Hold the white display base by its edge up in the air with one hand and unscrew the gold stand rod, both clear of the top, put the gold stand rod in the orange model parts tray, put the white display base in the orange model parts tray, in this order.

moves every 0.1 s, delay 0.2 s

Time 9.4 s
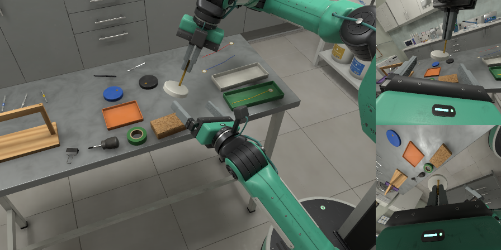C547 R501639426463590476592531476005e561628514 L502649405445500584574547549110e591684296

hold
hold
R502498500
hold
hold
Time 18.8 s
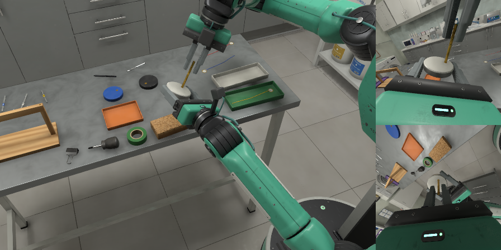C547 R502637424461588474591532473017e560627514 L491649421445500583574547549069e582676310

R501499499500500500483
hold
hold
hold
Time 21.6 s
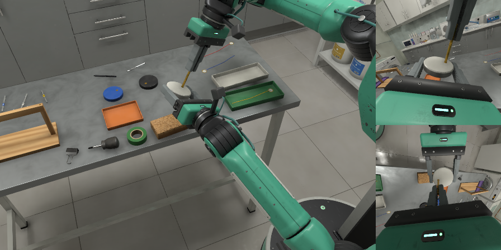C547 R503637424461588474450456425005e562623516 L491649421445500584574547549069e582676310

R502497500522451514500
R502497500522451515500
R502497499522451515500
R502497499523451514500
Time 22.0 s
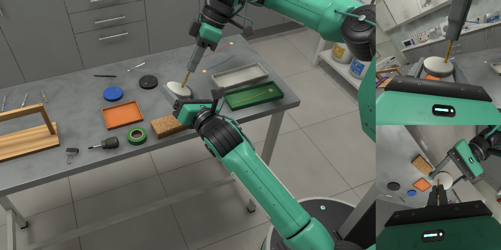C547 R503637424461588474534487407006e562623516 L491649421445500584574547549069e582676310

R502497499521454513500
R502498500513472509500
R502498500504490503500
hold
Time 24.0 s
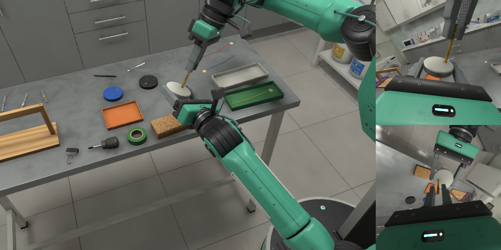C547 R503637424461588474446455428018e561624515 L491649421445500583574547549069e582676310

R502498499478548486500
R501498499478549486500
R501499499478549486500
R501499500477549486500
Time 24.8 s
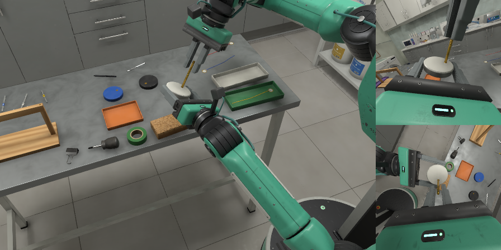C547 R503637424461588474431490572018e561624515 L491649421445500583574547549069e582676310

R501499500478549486500
R502499499478549486500
R502498499478549486500
R501498499478548487500
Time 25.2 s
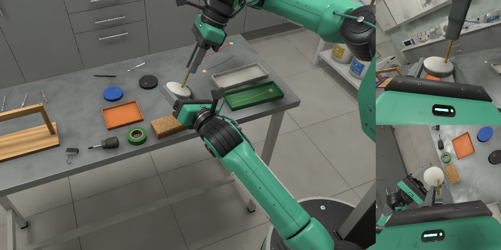C547 R503637424461588474509532594018e561626515 L491649421445500583574547549069e582676310

R501499500478548486500
R502499500478549486500
R502499499478549486500
R502499499478549486500
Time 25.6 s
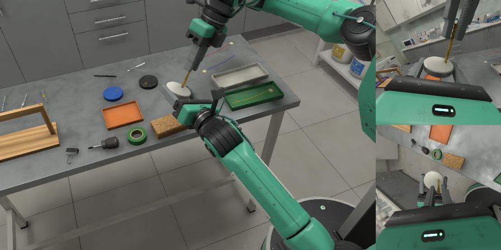C547 R503637424461588474574547549018e561627514 L491649421445500583574547549069e582676310

R501499499478549486500
R501499499479546487500e500500500
R501499499487528492500
R502498500496510498500
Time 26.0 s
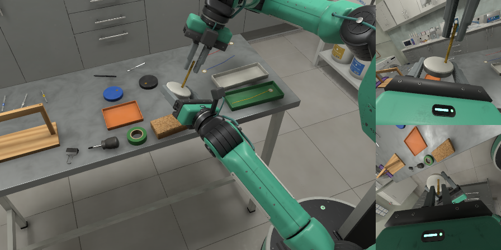C547 R502637424461588474592535482018e560628514 L491649421445500583574547549069e582676310

hold
R502498499500500500483
hold
R501499499
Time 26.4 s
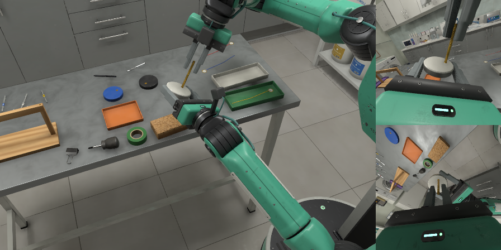C547 R503637424461588474591532473006e560627514 L491649421445500583574547549069e582676310

hold
R501499499501496501500
R502499499509479506500
R502498500518461512500
R502498499522453514500
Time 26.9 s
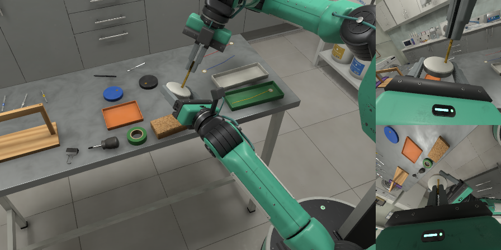C547 R502637424461588474592534479005e560627514 L491649421445500583574547549069e582676310

R501499499522452514500
R501499499522451514500
R502498500522451514500
R502498500522451514500
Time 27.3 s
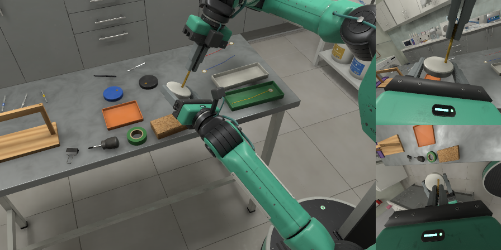C547 R502637424461588474571547553005e561626515 L491649421445500583574547549069e582676310

R502498499522451515500
R501499499522452515500
R501498499522452514500
R501498499522451514500
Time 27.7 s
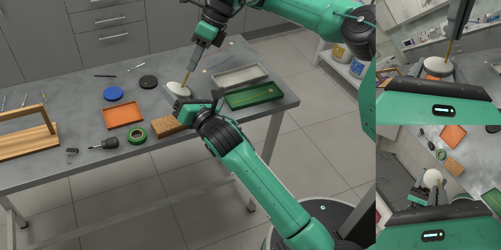C547 R503637424461588474504530595005e561625515 L491649421445500583574547549069e582676310

R502498499522451515500
R502498499522451515500
R502498499522451514500
R501498499522451514500
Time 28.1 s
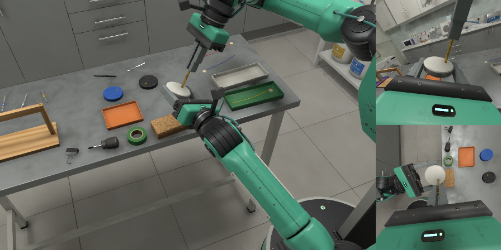C547 R503637424461588474434493575005e561624515 L491649421445500583574547549069e582676310

R501498499522451514500
R502498500522451514500
R502498500522451515500
R502498499522451515500
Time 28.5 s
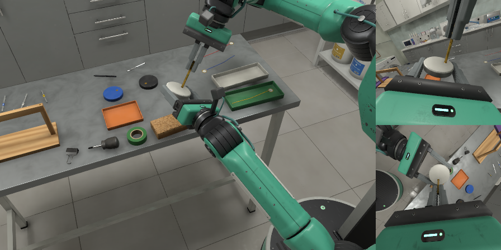C547 R503636424461588474409459495005e561624515 L491649421445500583574547549069e582676310

R502498499523451514500
R501498499523451514500
R501498499522451514500
R502498500522451514500
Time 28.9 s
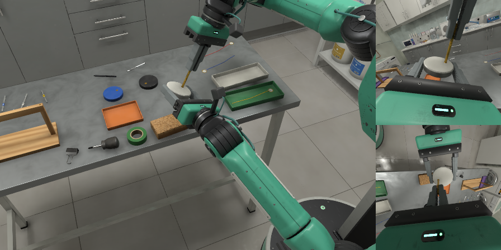C547 R503636424461588474451456425005e561623516 L491649421445500583574547549069e582676310

R502498500522452514500
R502498499522451515500
R502498499522451515500
R502497499522451514500
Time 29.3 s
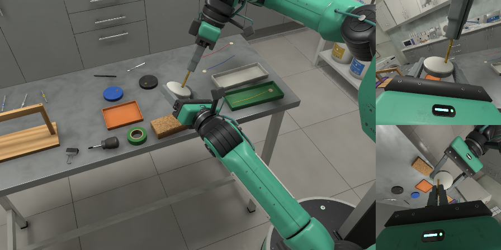C547 R503636424461588474515478404005e562623516 L491649421445500583574547549069e582676310

R502497500521455513500
R502498500513471509500
hold
hold
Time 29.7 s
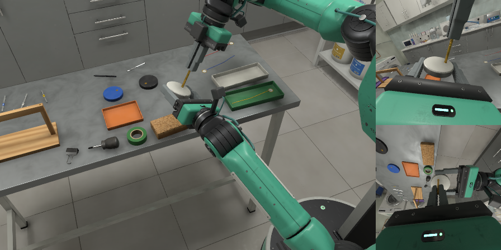C547 R503636424461588474574513434005e562622516 L491649421445500583574547549069e582676310

R502498499500500500500
hold
hold
R502498500500500500512
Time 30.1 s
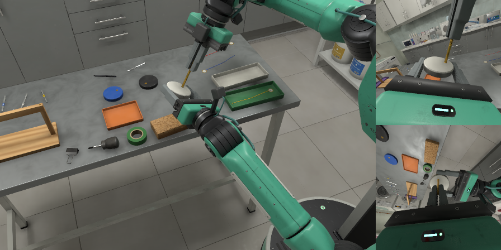C547 R503636424461588474576515437005e562622516 L491649421445500584574547549069e582676310

hold
hold
R501498499
R501498499498503499500
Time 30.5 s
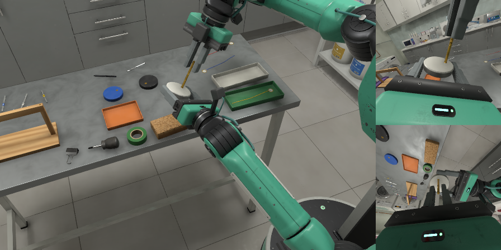C547 R503636424461588474576515437017e562622516 L491649421445500583574547549069e582676310

R502499499491520495500
R502499499483539489500
R502499499478548486500
R501499499478549486500
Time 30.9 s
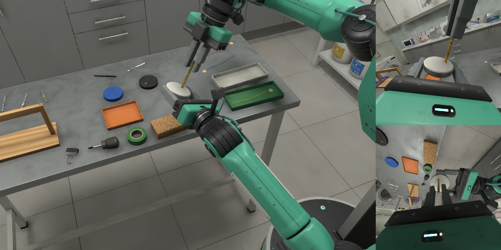C547 R503636424461588474555500416017e562623516 L491649421445500583574547549069e582676310

R501499500478549487500
R501498499477549487500
R502498499477548486500
R502499499478548486500
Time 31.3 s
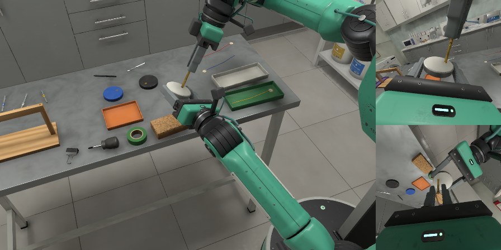C547 R503636424460588474491469406017e562623516 L491649421445500583574547549069e582676310

R502499499478549486500
R502499499478549486500
R502499499478549486500e501498502
R501499500477549486500
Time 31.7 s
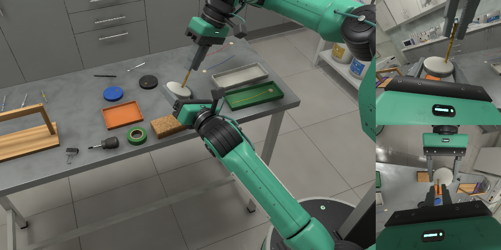C547 R503636424461588474426453452017e561624515 L491649421445500583574547549069e582676310

R501498500477549487500
R502498499478548487500
R502499499478548486500
R501499499478549486500
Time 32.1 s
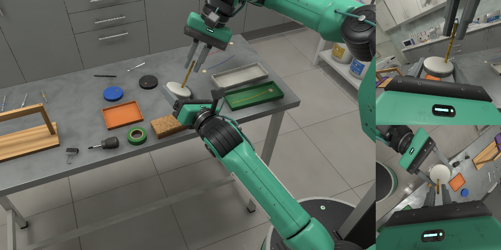C547 R503636424461588474410469530017e562623516 L491649421445500583574547549069e582676310

R501499499478549486500
R502499499478549486500
R502498500478549486500
R502498500478549486500
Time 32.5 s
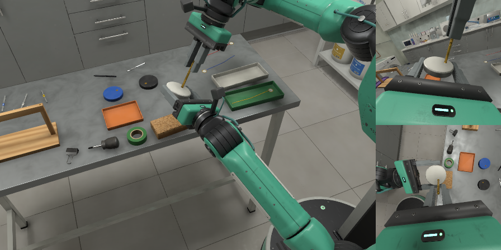C547 R503636424461588474453505588017e561624515 L491649421445500583574547549069e582676310

R502499499478549486500
R501499499478549487500
R501499499478549487500
R502499499478549486500
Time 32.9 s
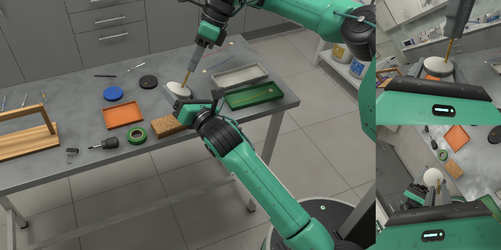C547 R503636424461588474527538588017e561625515 L491649421445500583574547549069e582676310

R502499500478549486500
R502498500477549486500
R502498499477548487500
R502499499479545487500
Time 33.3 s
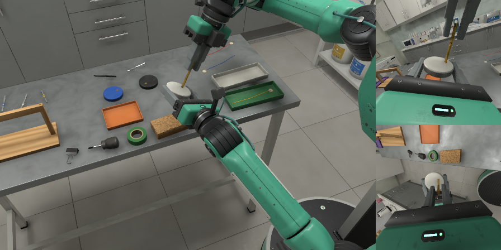C547 R503636424461588474584546530017e561626515 L491649421445500583574547549069e582676310

R501499499488528492500
R501499499496510497500
hold
R502498500500500500483
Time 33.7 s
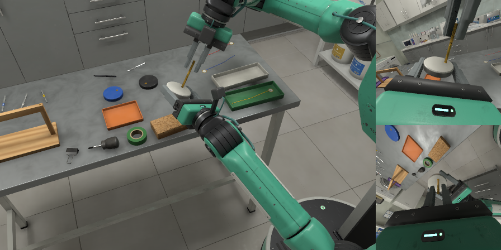C547 R503636424461588474591533473017e560627514 L491649421445500583574547549069e582676310

hold
hold
R501499499
R501499499502497501500
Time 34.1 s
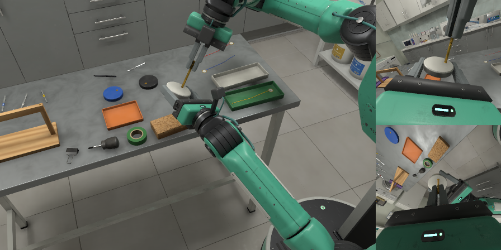C547 R503636424461588474591532473005e560627514 L491649421445500583574547549069e582676310

R501499499509480506500
R502499499518461511500
R502499500522453514500
R502499499522451514500
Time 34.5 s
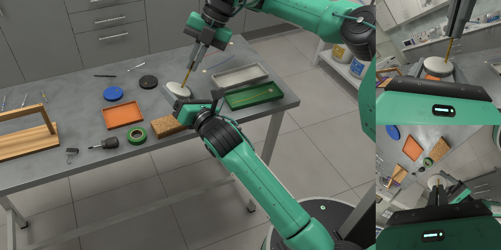C547 R503636424461588474592539496005e560627514 L491649421445500583574547549069e582676310

R501498499522451514500
R501498499522452514500
R501499499522451514500
R502499499522451515500
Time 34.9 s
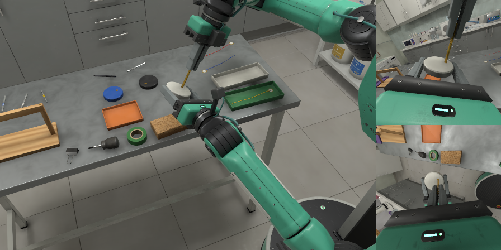C547 R503636424461589474557545569005e560626515 L491649421445500583574547549069e582676310

R502499500522451515500
R502498500522451514500
R501498499522452514500
R501498499522451515500
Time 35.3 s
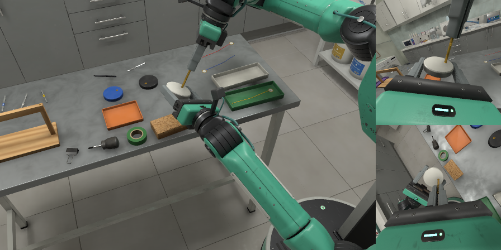C547 R503636424461588474485522596005e561625515 L491649421445500583574547549069e582676310

R501498499522451515500
R502498499522451514500
R502498499522451514500
R501499499522451514500
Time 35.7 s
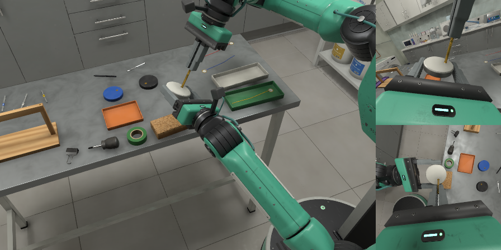C547 R503636424461588474422484561005e561624515 L491649421445500583574547549069e582676310

R501498499522451514500
R502498499522451514500
R502498499522451515500
R502498499522451514500
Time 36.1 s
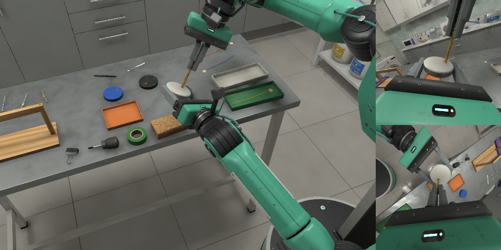C547 R503636424461589474411457485005e561624515 L491649421445500583574547549069e582676310

R502498500522451514500
R502498499522451514500
R502498499522452514500
R502498499522451514500
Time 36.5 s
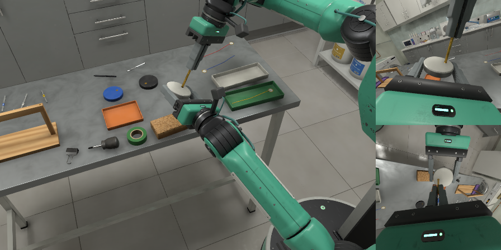C547 R503636424461588474459458419005e562623516 L491649421445500583574547549069e582676310

R502498500522451514500
R502498500522451514500
R502498500523451514500
R502498499521455513500
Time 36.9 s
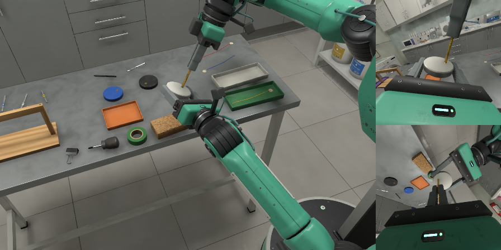C547 R503636424461588474534487407005e562622516 L491649421445500584574547549069e582676310

R502498499513472508500
R502498499504490503500
hold
hold
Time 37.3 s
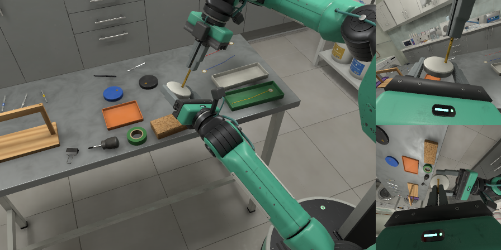C547 R503636424461588474576515437005e562622516 L491649421445500584574547549069e582676310

R502498500500500500512
hold
hold
hold
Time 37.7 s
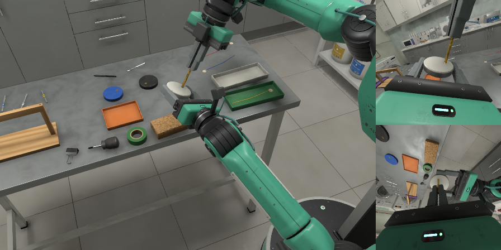C547 R503636424461588474576515437017e562622516 L491649421445500583574547549069e582676310

R501499499499503499500
R501499499491520495500
R501499499482539490500
R502498499478547487500
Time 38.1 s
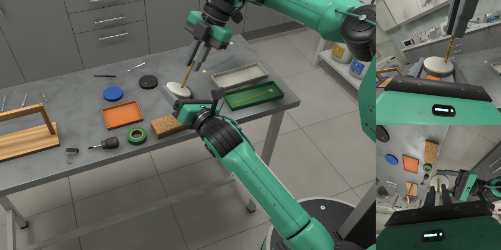C547 R503636424461589474573512433017e562623516 L491649421445500583574547549069e582676310

R502498499478548486500
R502499499478548486500
R501499499477549486500
R501499499477549486500
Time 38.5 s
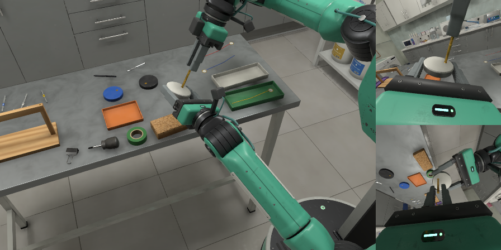C547 R503635424461588474511477403017e562623516 L491649421445500583574547549069e582676310

R502499500478549486500e500499500
R502499500478549486500
R502498499478549486500
R501499499478548486500
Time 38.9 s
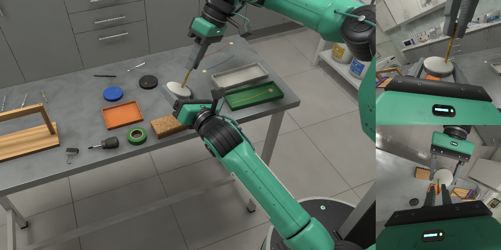C547 R503636425461588474439454435017e562623516 L491649421445500583574547549069e582676310

R501499499478548487500
R502499499478549487500
R502499499477549486500
R501499499477549486500
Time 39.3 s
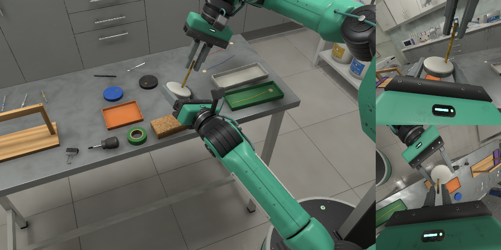C547 R503636424461588474408465519017e561624515 L491649421445500583574547549069e582676310

R501498500478549486500
R502498499478549486500
R502499499478549486500
R502499499478548487500
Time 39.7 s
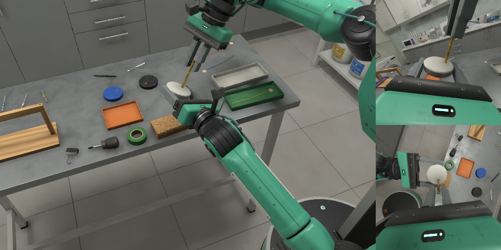C547 R503636424461588474438496578017e561625515 L491649421445500583574547549069e582676310

R501499500478549487500
R501499500478549486500
R502499499478549486500
R502499499478549486500
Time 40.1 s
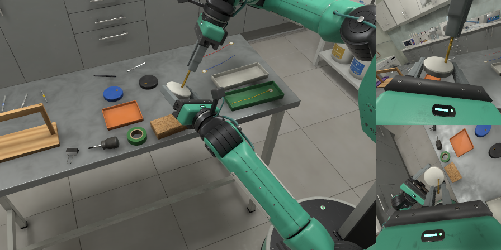C547 R503636424461588474508532595017e561625515 L491649421445500583574547549069e582676310

R502499499478549486500e500501501
R501499499477549486500
R501498499478548486500
R502498500478548486500
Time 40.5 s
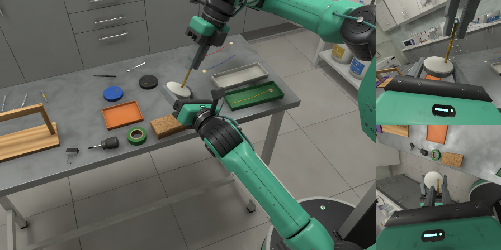C547 R503636424461588474574547549017e561626515 L491649421445500583574547549069e582676310

R502499499479546487500
R502499499487528492500
R501499499496510497500
hold
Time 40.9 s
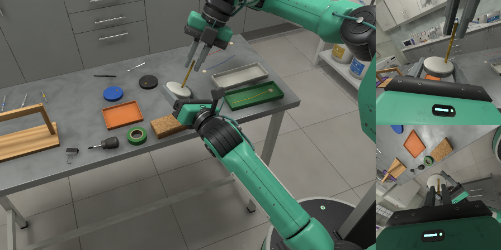C547 R503636424461588474591534477017e560627515 L491649421445500583574547549069e582676310

R502499499500500500483
hold
hold
hold
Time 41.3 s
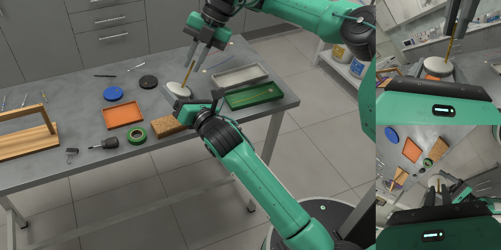C547 R503636424461588474591532473006e560627514 L491649421445500583574547549069e582676310

R501499499502496501500
R501499499509479506500
R502498500518461512500
R502498500521453514500
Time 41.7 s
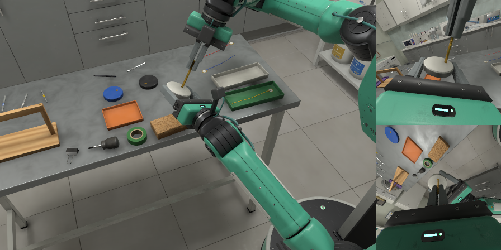C547 R503636424461588474592534480005e560627514 L491649421445500583574547549069e582676310

R502498499522452514500
R501498499522452514500
R501498499523451514500
R501498500522451515500
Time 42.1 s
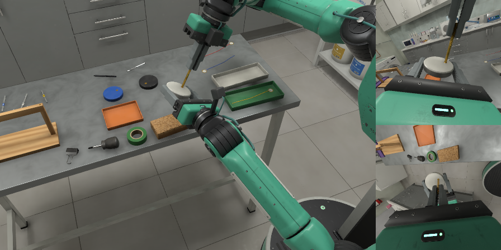C547 R503636424461588474571547553005e561626515 L491649421445500583574547549069e582676310

R502498500522451515500
R502498500522451515500
R502498499522451514500
R501498499522452514500
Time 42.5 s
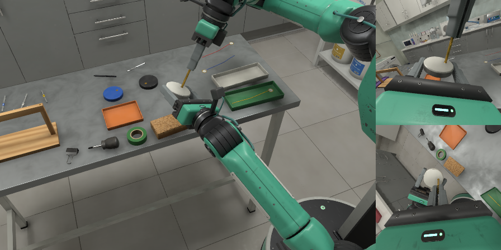C547 R503636424461588474503529596005e561625515 L491649421445500583574547549069e582676310

R501498499522451515500
R502498499522451515500
R502498500522451515500
R502498499522451514500
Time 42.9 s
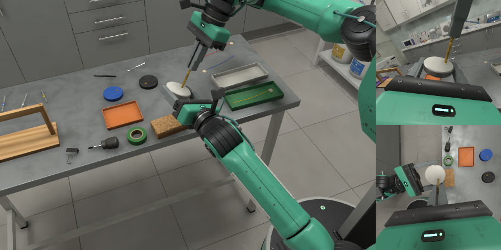C547 R503636424461588474428488568005e561624515 L491649421445500583574547549069e582676310

R501498499522451514500
R501498499522451514500
R502498499522451514500
R502497499522451515500
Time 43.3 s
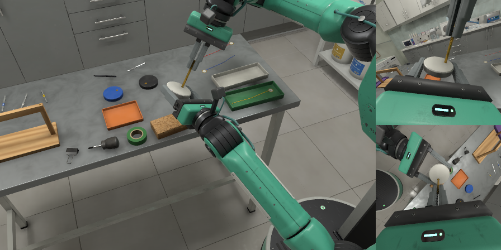C547 R503636424461588474408461505005e561624515 L491649421445500583574547549069e582676310

R502497499522451514500
R502498499522451514500
R502498499522451514500
R502498499522451514500
